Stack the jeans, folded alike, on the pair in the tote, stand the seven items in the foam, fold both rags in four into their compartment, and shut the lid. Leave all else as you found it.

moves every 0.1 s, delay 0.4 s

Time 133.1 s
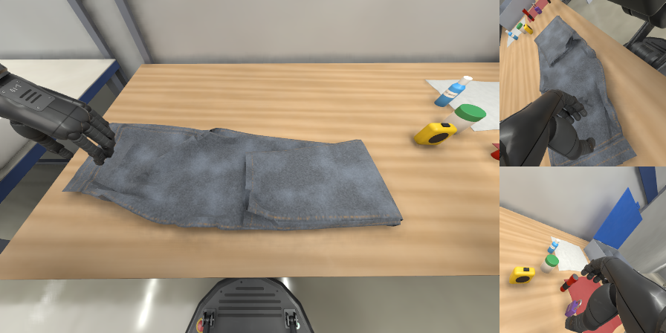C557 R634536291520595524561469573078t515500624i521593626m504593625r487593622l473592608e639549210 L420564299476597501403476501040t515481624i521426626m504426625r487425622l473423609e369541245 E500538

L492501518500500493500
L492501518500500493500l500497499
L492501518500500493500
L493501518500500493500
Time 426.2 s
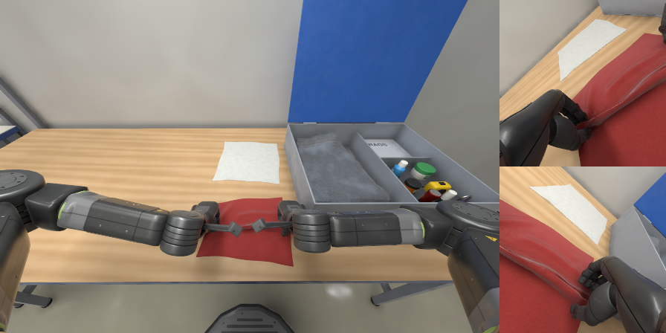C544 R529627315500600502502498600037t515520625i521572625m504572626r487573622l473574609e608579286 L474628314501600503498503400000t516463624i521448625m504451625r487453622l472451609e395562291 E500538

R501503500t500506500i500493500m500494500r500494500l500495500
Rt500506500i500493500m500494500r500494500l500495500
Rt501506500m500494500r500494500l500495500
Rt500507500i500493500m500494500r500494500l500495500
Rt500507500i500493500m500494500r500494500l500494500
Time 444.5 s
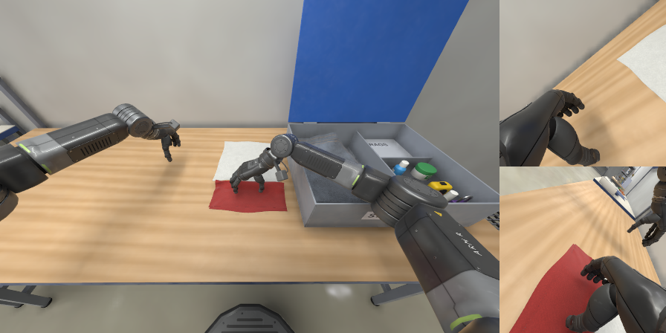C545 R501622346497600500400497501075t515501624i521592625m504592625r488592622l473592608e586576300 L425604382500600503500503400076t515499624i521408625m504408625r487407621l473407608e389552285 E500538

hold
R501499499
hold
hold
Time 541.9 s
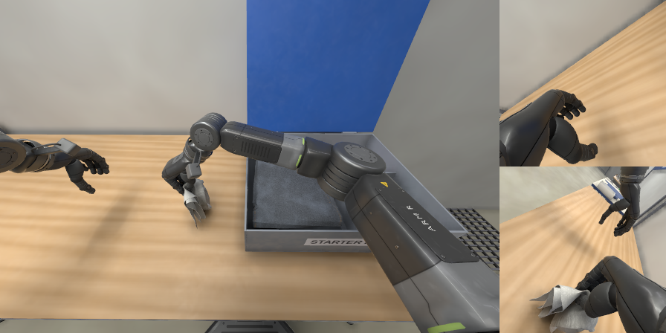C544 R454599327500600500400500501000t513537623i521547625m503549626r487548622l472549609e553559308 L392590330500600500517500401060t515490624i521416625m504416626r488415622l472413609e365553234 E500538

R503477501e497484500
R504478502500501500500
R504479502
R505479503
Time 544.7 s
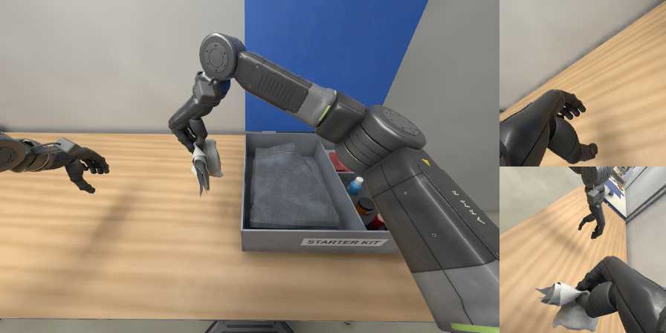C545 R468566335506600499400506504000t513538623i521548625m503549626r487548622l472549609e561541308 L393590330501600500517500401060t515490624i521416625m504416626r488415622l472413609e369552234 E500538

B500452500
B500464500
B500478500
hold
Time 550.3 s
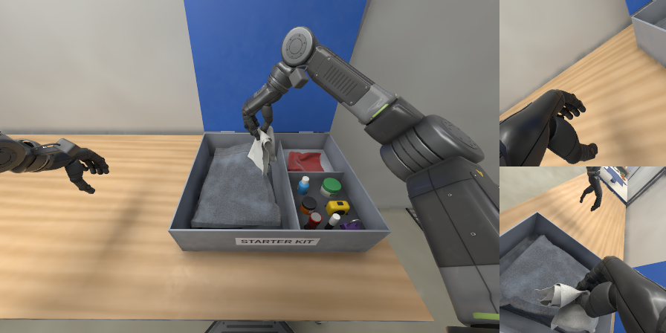C544 R510567354511599499401511504000t513538623i522548625m503549626r487548622l472549609e579545305 L391590330500600500517500401060t515490624i521416625m504416626r488415622l472413609e365553234 E500538

R525502511500500496500
R525502511500500497500
R525502511500500497500
R525502511500500497500
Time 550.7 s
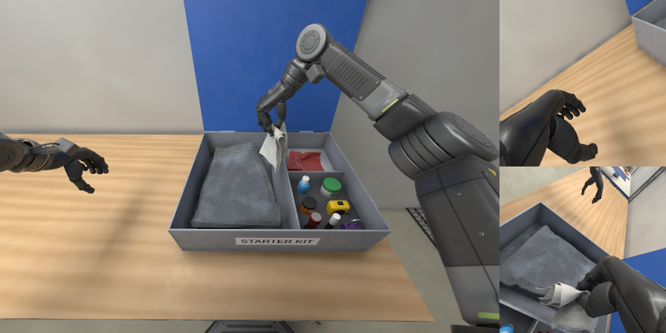C545 R520567359515599499401515504000t513538623i522548625m503549626r487548622l472549609e581543305 L391589330500600500517500401060t515490624i521416625m504416626r488415622l472413609e365552234 E500538

R525503510500500496500
R525503510500500496500
R525504510500500496500
R526504509500500497500
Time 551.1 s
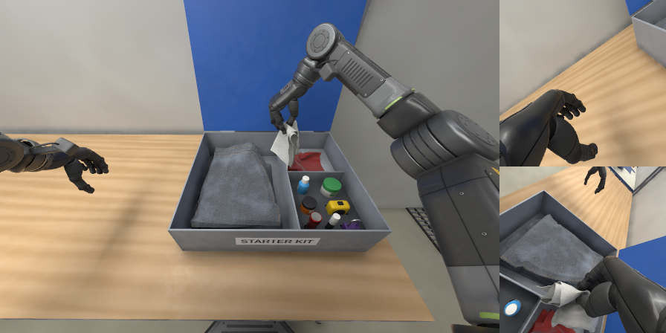C545 R531568364519598499402519504000t513538623i522548625m503549626r487548622l472549609e582542304 L391589330500600500517500401060t515490624i521416625m504416626r488415622l472413609e365553234 E500538

R526504508500500496500
R526504508500500495500
R525506507500500493500
R526508507500500492500
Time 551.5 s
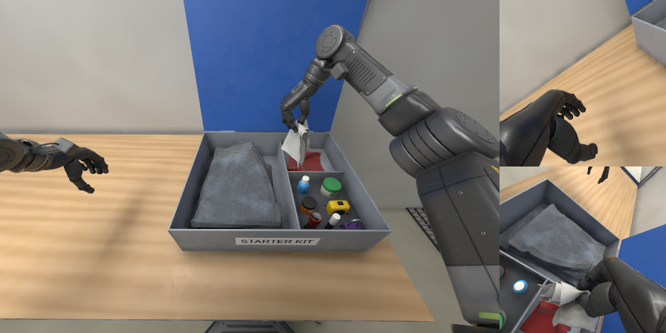C545 R541570369524597499403524504000t513538623i522548625m503549626r487548622l472549609e580541305 L391589330500600500517500401060t515490624i521416625m504416626r488415622l472413609e365553234 E500538

R526510507500500492500
R527511506500500491500
R526511505500500491500
R524511504500499491500
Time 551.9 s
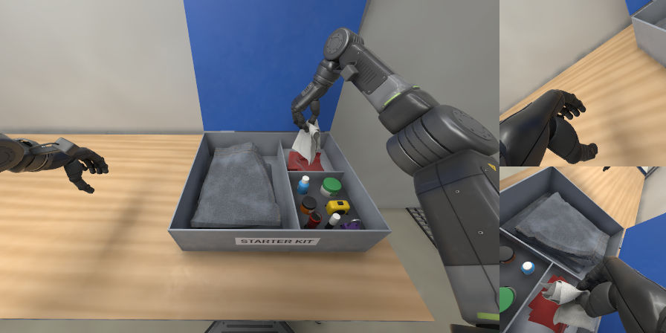C545 R551573372531595498405531504000t513538623i522548625m503549626r487548622l472549609e578540305 L391589330500600500517500401060t515490624i521416625m504416626r488415622l472413609e365553234 E500538

R521511502500500491500
R518510501500500491500
R516509500500500490500
R514508499500500490500
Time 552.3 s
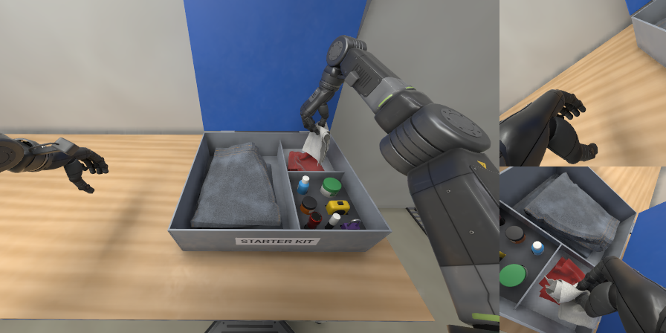C545 R562577375542591498409542504000t513538623i522548625m503549627r487548622l472549609e576540306 L391589330500600500517500401060t515490624i521416625m504416626r488415622l472413609e365553234 E500538

R511508499500500491500
R509506499500500492500
R506504498500500494500e500498500
R504502498500500496500
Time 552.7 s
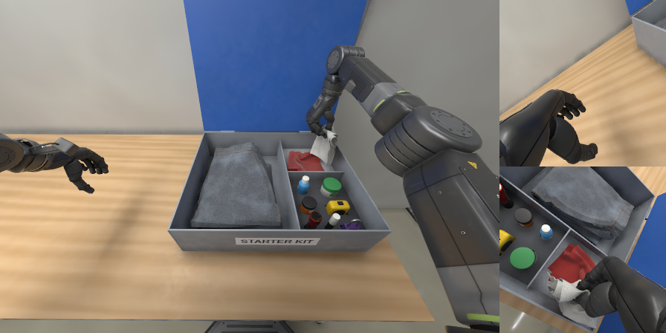C545 R570581376554584498416554503000t513539623i522548625m503550627r487548622l472549609e574541306 L391589330500600500517500401060t515490624i521416625m504416626r488415622l472413609e365553233 E500538

hold
R501500499
hold
hold
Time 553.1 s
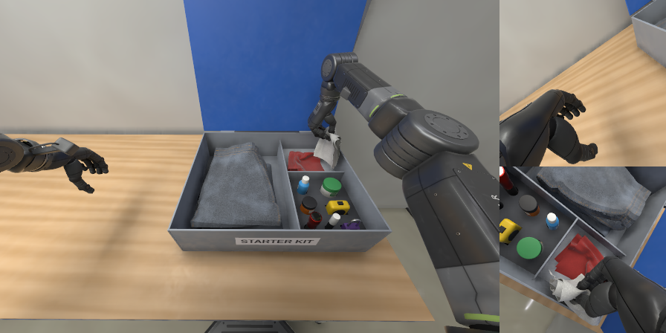C545 R574584376563578497422563503000t513539623i522548625m503550627r487548622l472549609e575542306 L391589330500600500517500401060t515490624i521416625m504416626r488415622l472413609e365553233 E500538

hold
hold
hold
hold
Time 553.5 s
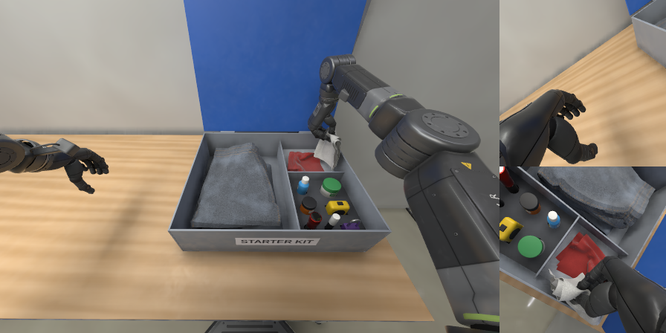C545 R574585376564577497423564503000t513539623i522548625m503550627r487548622l472549609e575542306 L391590330500600500517500401060t515490624i521416625m504416626r488415622l472413609e365553234 E500538

hold
hold
R504499498
R506499498500500499500
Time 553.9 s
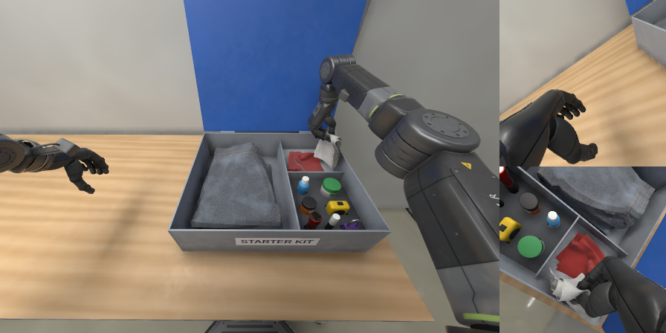C545 R574585376564577497423564503000t513539623i522548625m503550627r487548622l472549609e575542306 L391590330500600500517500401060t515490624i521416625m504416626r488415622l472413609e365553234 E500538

R509500499
R511501499500500498500
R511503499500500497500
R510504498500500497500
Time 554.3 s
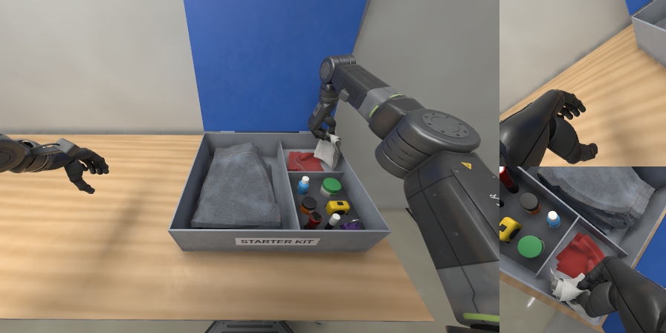C545 R574585376564577497423564503000t513539623i522548625m503550627r487548622l472549609e575542306 L391590330500600500517500401060t515490624i521416625m504416626r488415622l472413609e365553234 E500538

R508506498500500497500
R506508499500500497500
R503510499500500497500
R501511499500500498500
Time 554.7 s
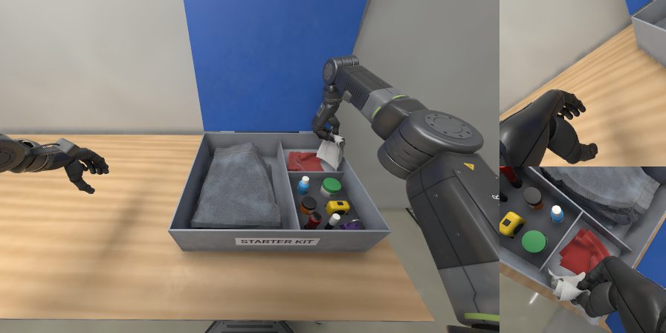C545 R578586376566575497425566503000t513539623i522548625m503550627r487548622l472549609e576543306 L391590330500600500517500401060t515490624i521416625m504416626r488415622l472413609e365553234 E500538

R500510498
R500508498
R497505499
R493503499500500501500
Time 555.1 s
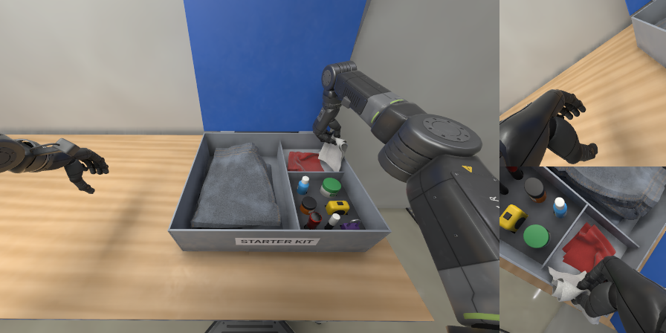C545 R580588376569572497428569503000t513539623i522548625m503550627r487548622l472549609e577544306 L391590330500600500517500401060t515490624i521416625m504416626r488415622l472413609e365553234 E500538

R490503499500500502500
R489503499
R487503499500500502500
R486502499
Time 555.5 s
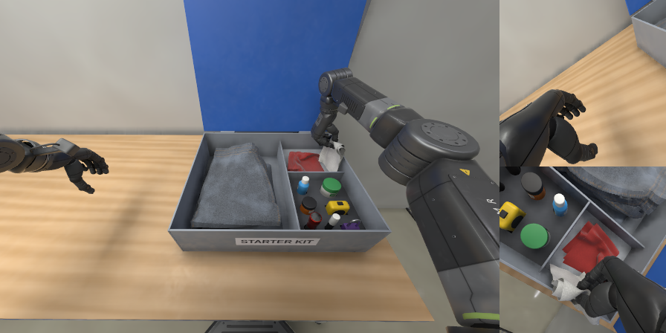C545 R580593376570571497429570503000t513539623i522548625m503550627r487548622l472549609e578546306 L391590330500600500517500401060t515490624i521416625m504416626r488415622l472413609e365553234 E500538

R486502499
R487502499501500501500
R488503499501500502500
R489503499500500503500
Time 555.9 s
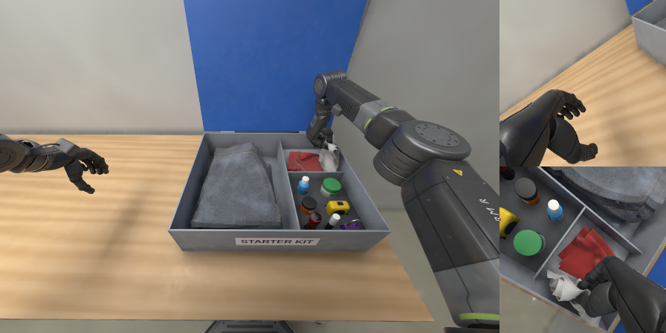C545 R575594376568573497427568503000t513539623i522548625m503550627r487548622l472549609e576547306 L391590330500600500517500401060t515490624i521416625m504416626r488415622l472413609e365553234 E500538

R489503499500500504500
R490503499500500504500
R490503498500500504500
R490503498500500504500
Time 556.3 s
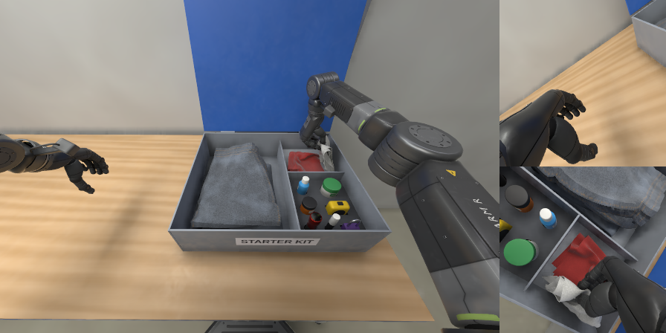C545 R569596376567574497426567503000t513539623i522548625m503550627r487548622l472549609e575548307 L391590330500600500517500401060t515490624i521416625m504416626r488415622l472413609e365553234 E500538

R490503499501500505500
R491504499501500505500
R491504499500500505500
R491504499500500505500
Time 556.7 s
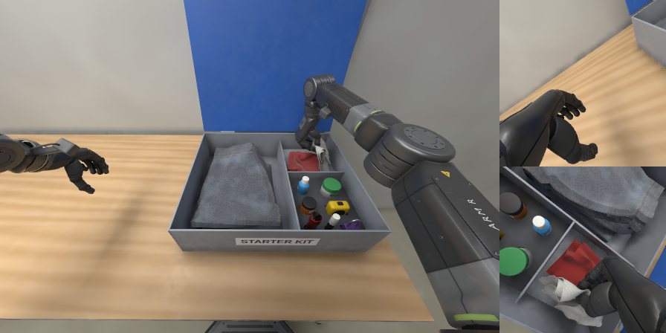C545 R564597376563577497423563503000t513539623i522548625m503550627r487548622l472549609e573549307 L391590330500600500517500401060t515490624i521416625m504416626r488415622l472413609e365553234 E500538

R490503499500500505500
R491504499501500505500
R491504499501500506500
R493504499500500506500
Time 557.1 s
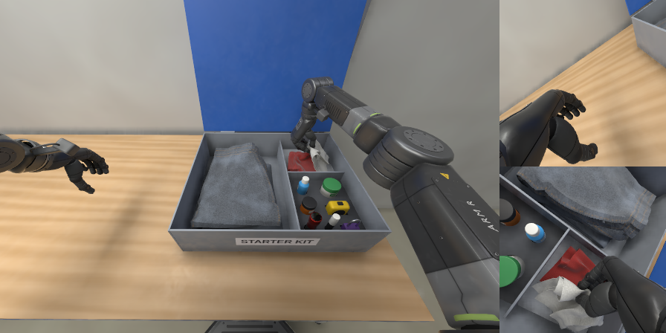C545 R560599376558581497419558503000t513539623i522548625m503550627r487548622l472549609e573551307 L391590330500600500517500401060t515490624i521416625m504416626r488415622l472413609e365553234 E500538

R493504498500500506500
R493504499500500505500
R496502499
R497501499500500502500
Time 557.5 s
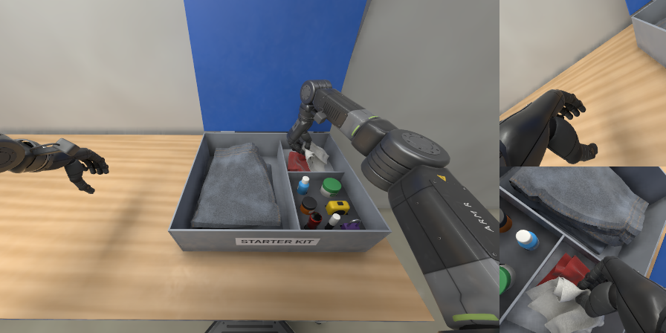C545 R555602376552585498415552504000t513539623i522548625m503550627r487548622l472549609e574553307 L391590330500600500517500401060t515490624i521416625m504416626r488415622l472413609e365553234 E500538

hold
hold
hold
hold
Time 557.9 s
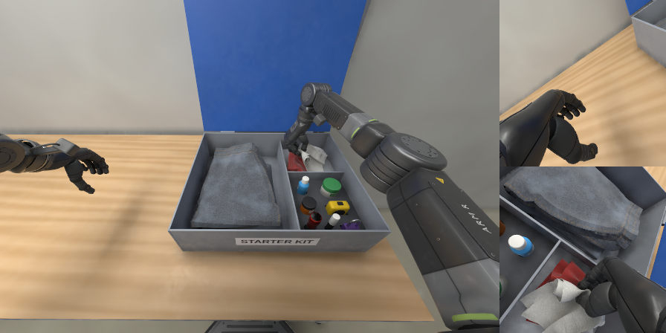C545 R552604376546589498412546504000t513539623i522548625m503550627r487548622l472549609e573554307 L391590330500600500517500401060t515490624i521416625m504416626r488415622l472413609e365553234 E500538

hold
R500499499501500501500
R500499499501500502500
R499500498500500503500e503498500
R498500498500500505500
R497499499501500506500
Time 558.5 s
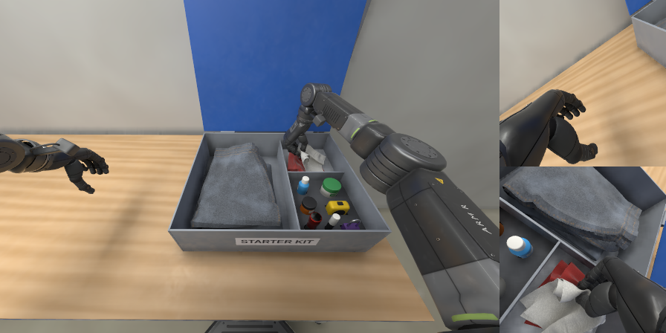C545 R552604376546589498411546504000t513539623i522548625m503550627r487548622l472549609e574554307 L391590330500600500517500401060t515490624i521416625m504416626r488415622l472413609e365553234 E500538

R497499499501500507500
R496500499500500506500
R497501499500500506500
R496501499501500506500
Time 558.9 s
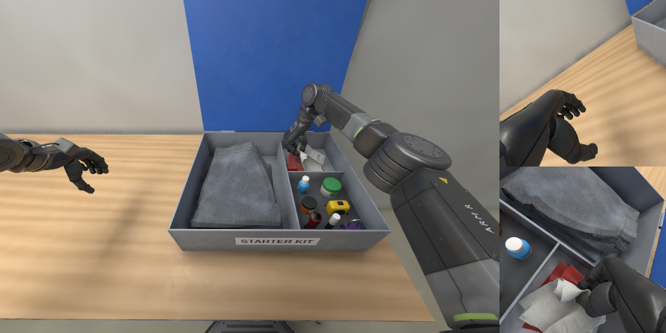C545 R551604376542591498409542504000t513539623i522548625m503550627r487548622l472549609e575554307 L391589330500600500517500401060t515490624i521416625m504416626r488415622l472413609e365552234 E500538

R497501498501500507500
R497500498501500506500
R498499499500500504500
R499499499500500503500
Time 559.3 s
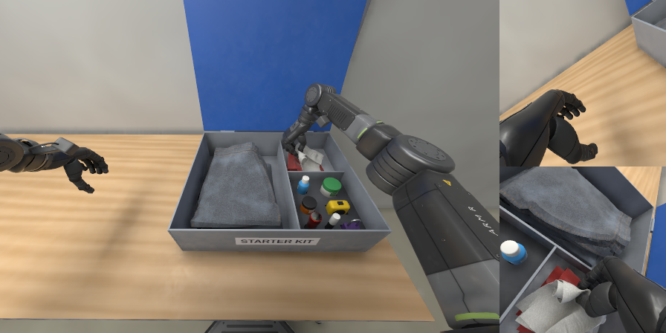C545 R549604376534594499406534504000t513539623i522548625m503550627r487548622l472549609e577555306 L391589330500600500517500401060t515490624i521416625m504416626r488415622l472413609e365553234 E500538

hold
hold
hold
R501499499
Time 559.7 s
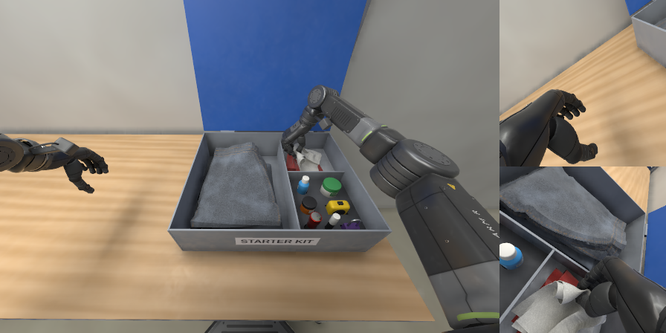C545 R547605376527596500404527504000t513539623i522548625m503550627r487548622l472549609e579557306 L391589330500600500517500401060t515490624i521416625m504416626r488415622l472413609e365553234 E500538

Rt509543474i496474485m502484491
R500499499500500499500t506530485i498486492m501493494r500506500l499505501
Rt503505497i499505499m500509499r500510500l499513501
Rt503490501i500515501m500517501r500513500l500515500
Rt504487502i500517500m501515499r501509499
R500498499500500501500t503485503i500515500r500509500l501506499
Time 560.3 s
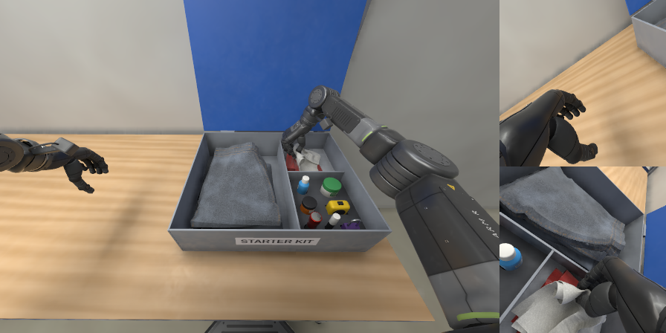C545 R547605376525597499403525504000t513539623i522548625m503550627r487548622l472549609e580557306 L391589330500600500517500401060t515490624i521416625m504416626r488415622l472413609e365553234 E500538

R499497499500500502500t500494501i500506500m501503499r500506500l501504500
Rt500499500i501500500l501503500
Ri500497500
Rt500501500i500498500
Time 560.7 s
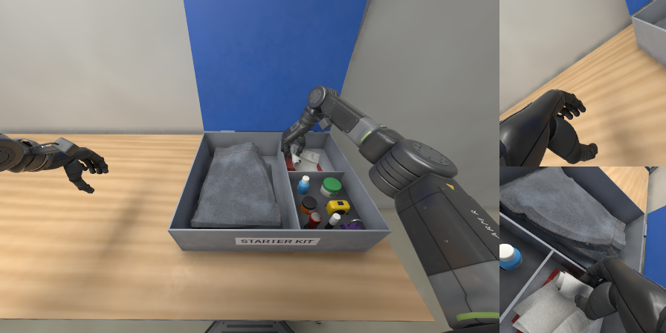C545 R547605376526597499404526504014t515533623i521561625m504563626r487560622l472564610e579557306 L391589330500600500517500401060t515490624i521416625m504416626r488415622l472413609e365553234 E500538

Rm500503501
hold
hold
R498498499i500501500m499505501r500501500l500501500
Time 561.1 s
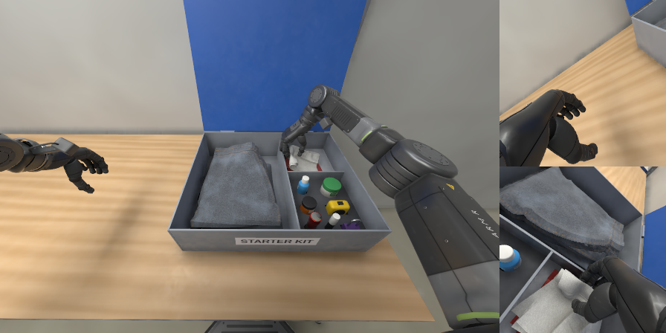C545 R546604376524597499403524504022t515528624i521565625m504564625r487566622l473568609e579557306 L391589330500600500517500401060t515490624i521416625m504416626r488415622l472413609e365553234 E500538

R496497498500500501500
R494496498500500502500m499506501
R492495498500499503500m500507502
R490493498500499503500
R491492498500500503500m500506502
R492491498500500503500
R494490499500500503500m500503501
